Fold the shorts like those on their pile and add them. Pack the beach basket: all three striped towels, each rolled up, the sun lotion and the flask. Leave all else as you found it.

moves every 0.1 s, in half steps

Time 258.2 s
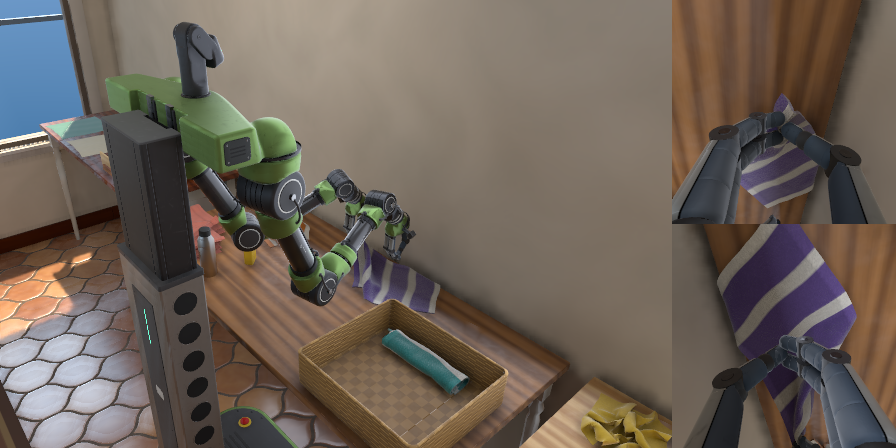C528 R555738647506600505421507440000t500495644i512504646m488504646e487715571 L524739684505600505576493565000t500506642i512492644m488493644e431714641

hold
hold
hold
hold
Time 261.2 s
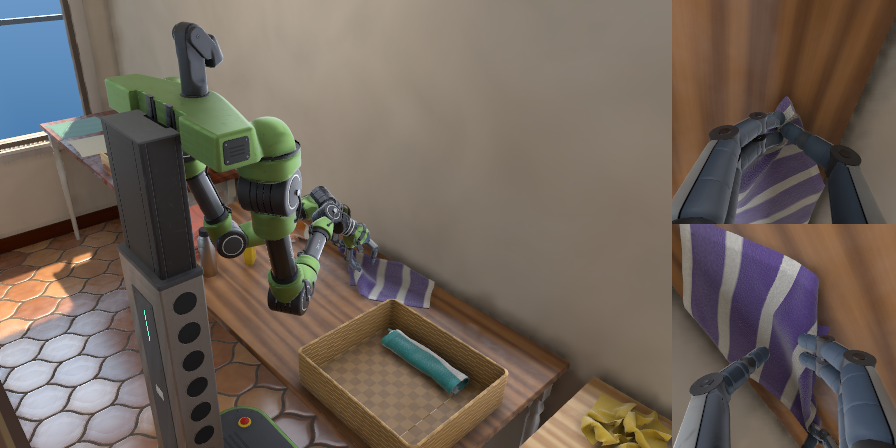C528 R529750652528596506406528480031t500475645i512524647m488524647e471720564 L511756696510599510570486570000t500506642i512493644m488493644e417719639

R470506497497494512500t500505500i500495500m500495500
R466510496497492514500i500495500m500495500
R466514496497492514500t500505500i500495500m500495500
R468516497497492514500t500505500i500495500m500495500
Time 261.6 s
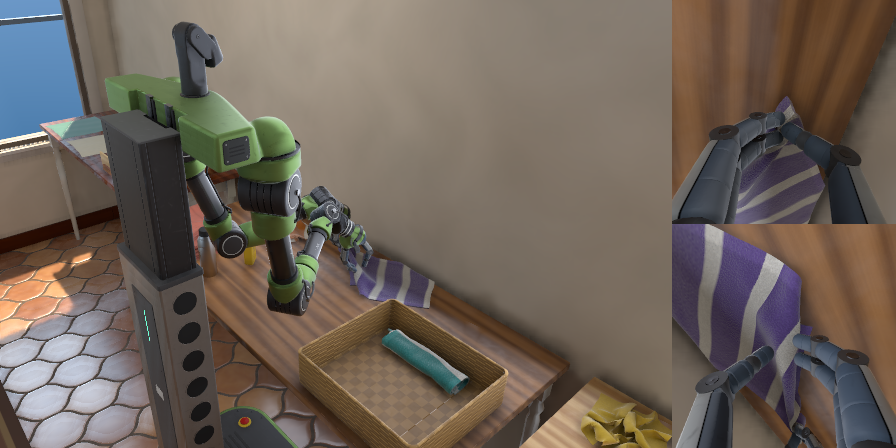C528 R524752652521598505405521475021t500480645i512518647m488518647e471720564 L511756696510599510570486570000t500506642i512493644m488493644e417719639

R470518497497492514500t500504500i500495500m500495500
R474522497497492514500t500505500i500495500m500495500
R476526499497494514500t500505500i500495500m500495500
R480532500497496514500t500505500i500494500m500495500
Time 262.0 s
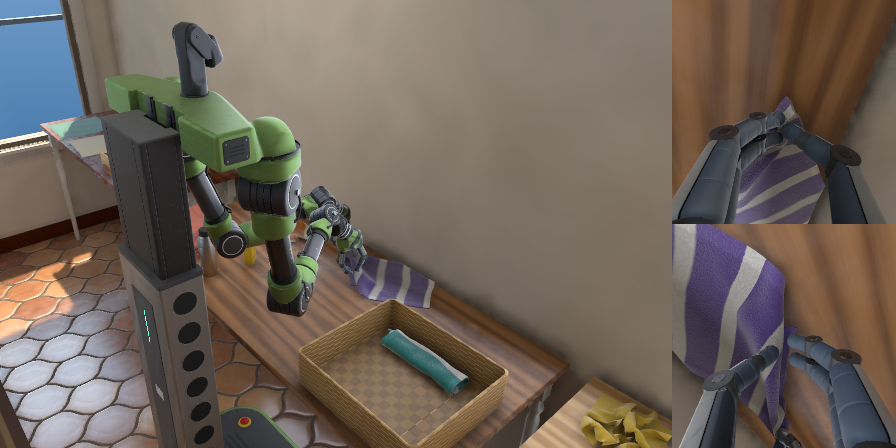C528 R519756652513599504405514471009t500486645i512512647m488512647e470720563 L511756696510599510570486570000t500506642i512493644m488493644e417719639

R482536500497496512500t500505500i500494500m500495500
R488540501497498510500t500505500i500494500m500495500
R494540501499498508500t500505500i500495500m500495500
R500534502499500506500t500501500i500499500m500499500
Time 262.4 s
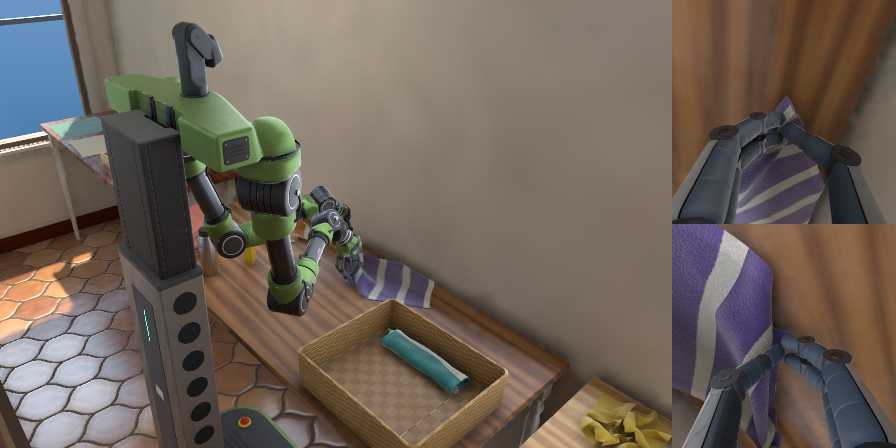C528 R517762652507600502405507469000t500492645i512506647m488507647e471720564 L511756696510599510570486570000t500506642i512493644m488493644e417719639

R502528504500500504500t500506497i500494497m500494497
R502520502t500514493i500488494m500488494
R502518502t500521488i500482491m500483491
R500512500t500520488i500483491m500484492
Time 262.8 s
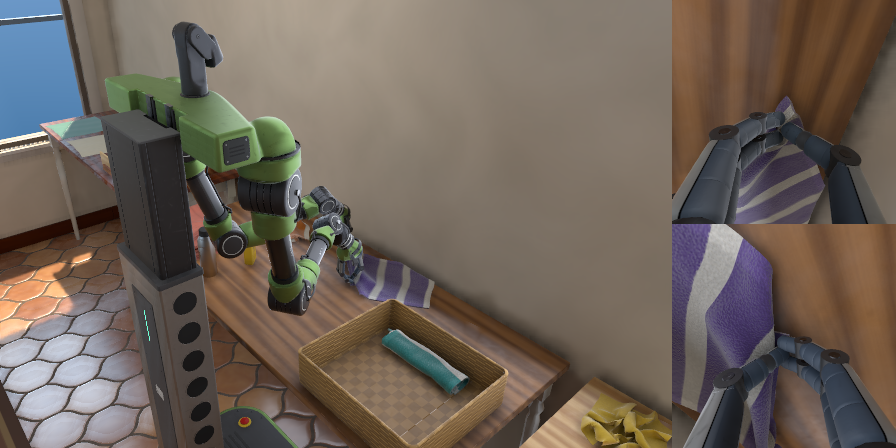C528 R517767653505600502405505469000t500498643i512501645m488502645e471720564 L511756696510599510570486570000t500506642i512493644m488493644e417719639

Rt500518489
R498504498
hold
hold
hold
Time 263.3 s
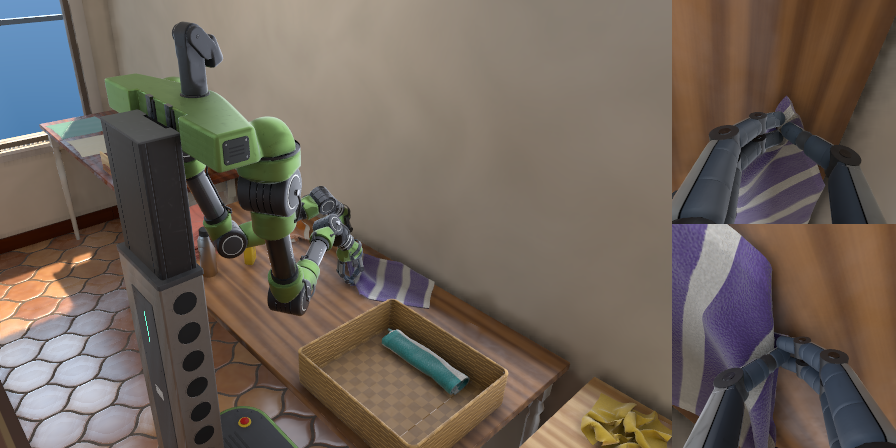C528 R517767653505600502405506469000t500498642i512501645m488501644e471720564 L511756696510599510570486570000t500506642i512493644m488493644e417719639

R493500493 L496500498
R483500486 L492504495
R472500477 L487506493
R463500470 L483508490
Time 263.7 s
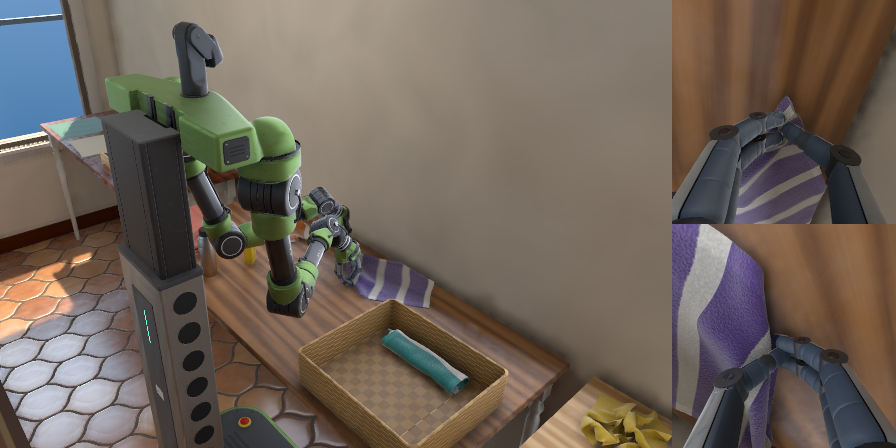C528 R515767651505600502405506469000t500498642i512500645m488501645e470721562 L510757695510599510570486570000t500506642i512493644m488493644e416719638

R459500466 L477508488
R459500466 L475510487
R459500468 L471510485
R463500468500498500500 L467510484
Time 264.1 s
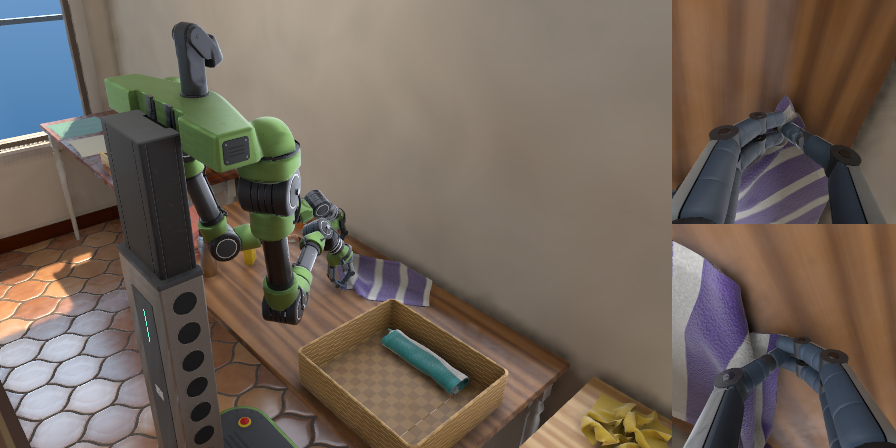C528 R508767645505600502405506469000t500498642i512500645m488501645e468722556 L506759693510599510570486570000t500506642i512493644m488493644e413720636

R463500468 L463510484
R465500468 L460510482502502498500
R465500468500498502500 L458510481
R467500468 L454510479
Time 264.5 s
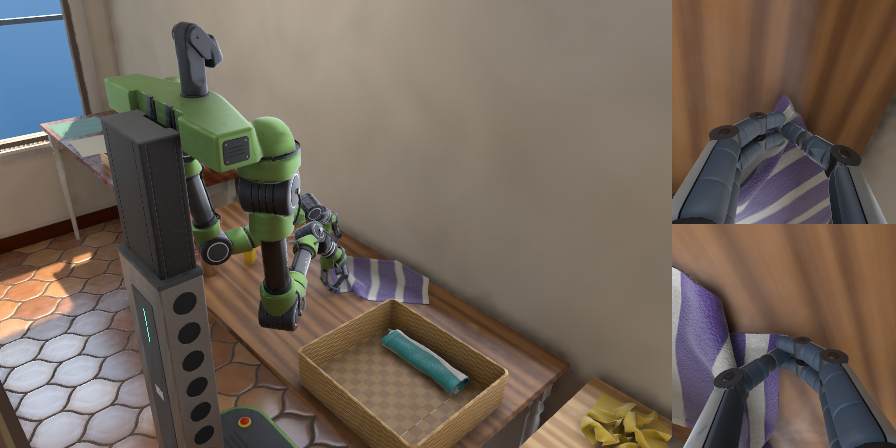C528 R503767641505600502405506468000t500498642i512500645m488501645e466723550 L499760690511599511570485569000t500506642i512493644m488493644e406722633

R469500469500498502500 L450510479
R471500471500498500500 L446508478502502498500
R473500471 L442508478
R475500473500496500500 L440508476
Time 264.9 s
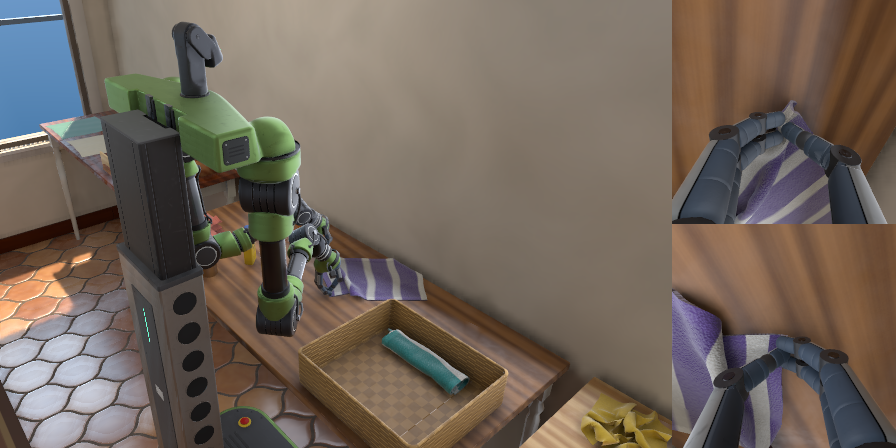C528 R498767636505600502406505467000t500498642i512500645m488501645e464723545 L492762688512599511571484569000t500506642i512493644m488493644e398723629

R478500476 L448506478
R484500482 L458504481
R489500489 L473502489
hold
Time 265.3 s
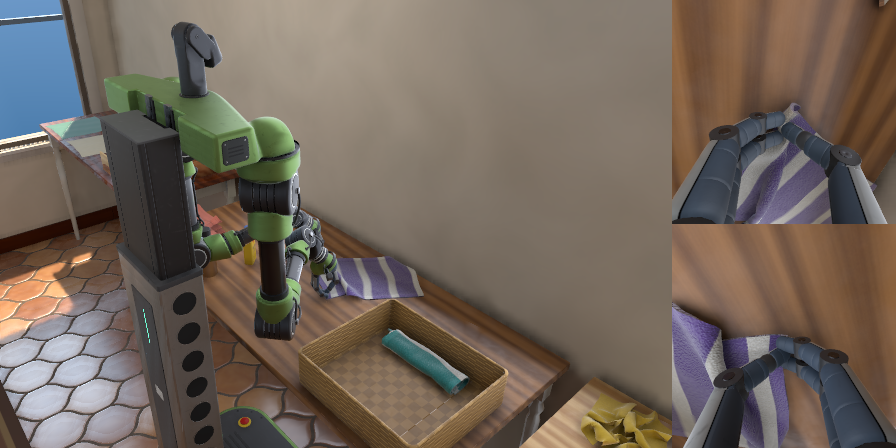C528 R496767633505600502406505466000t500498642i512500645m488501645e464723541 L485763685512599512571483568000t500506642i512493644m488493644e390723625

hold
hold
R500494498t500516490i500486493 L498500500502500498500
R500486498t500507495i500495496m500495496
R502478500500502502500t500490501i500512501m500511501
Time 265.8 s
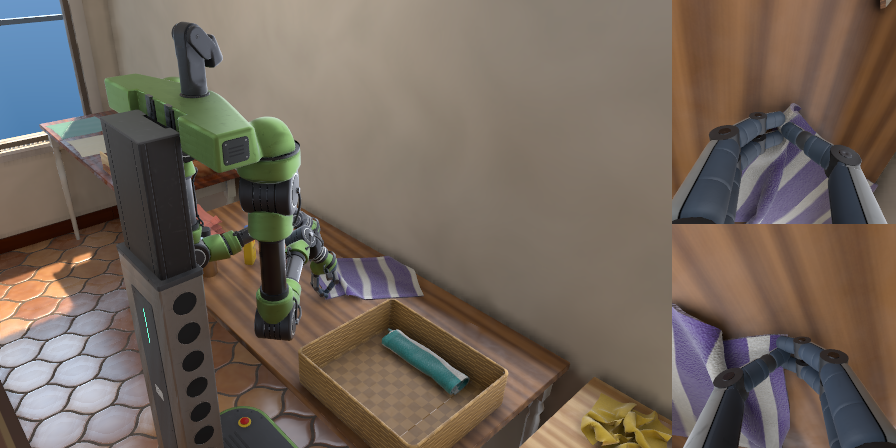C528 R495767633505600502406505466000t500498642i512501645m488502645e464723541 L484763685512598512571483568000t500506642i512493644m488493644e390723624

R502474502t500482503i500520502m500517502 L500498498500500500500
R505476507500504504500t500481503i500518502 Lm500512495
R509482509t500483502i500516501m500516501
R517488514498504504500
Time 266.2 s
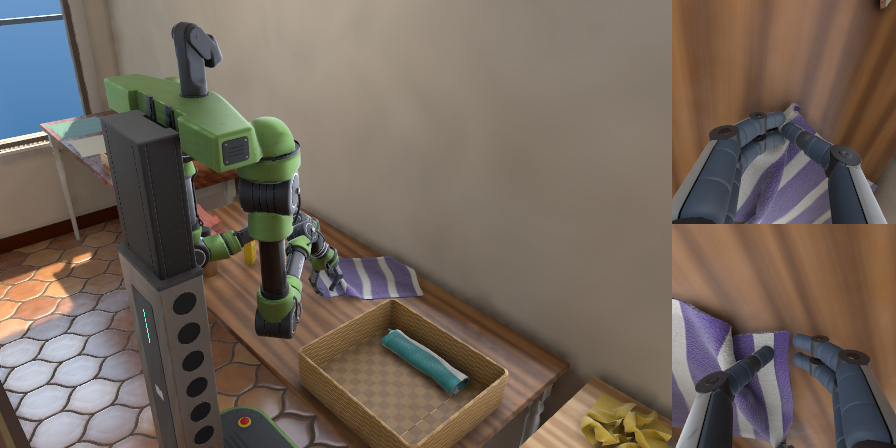C528 R496763634503600502406503467024t500478645i512520646m488518646e464723543 L484763685512599512571483568000t500506642i512493644m488493644e390723625

R520490518498502504500m500507500 Lt500484492
R522494520498502504500
R522496518500502504500
R519504514 Lm500513494
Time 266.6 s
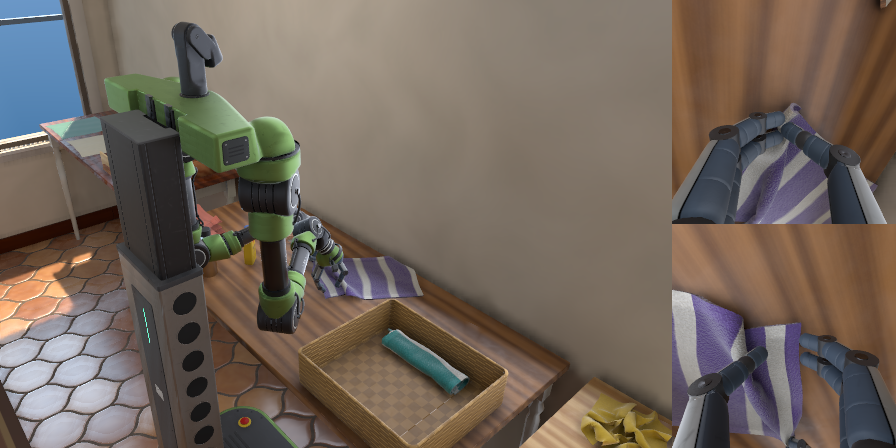C528 R500762637501600500405501469035t500473645i512525646m488525646e465723548 L484763685512599512571483568000t500506642i512492644m488493644e390723625

R515514508
R510518505 Li500514494
R508518503500500500500
R504516500
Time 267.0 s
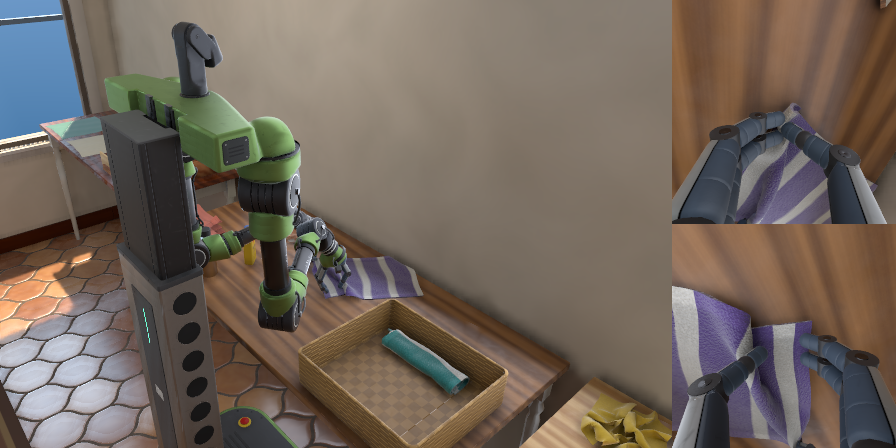C528 R502765638500600500405500469035t500473645i512525646m488525646e466723550 L484763685512599512571483568000t500506642i512493645m488493644e390723625

R502514498 Lt500484491
R500512498
R498510498
hold
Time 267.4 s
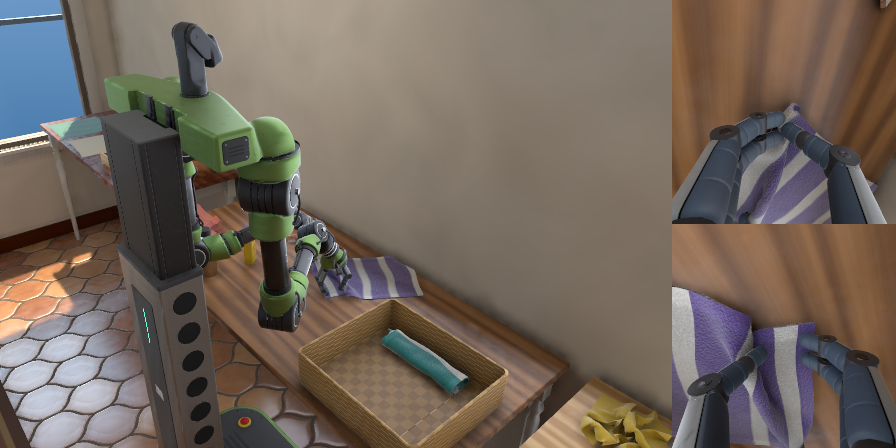C528 R502767639500600500405500469035t500473645i512525646m488525646e466723550 L484763685512599512571483568000t500506642i512493645m488493644e390723625

hold
hold
Rt500504500i500496500m500496500
hold
R500504498t500504500
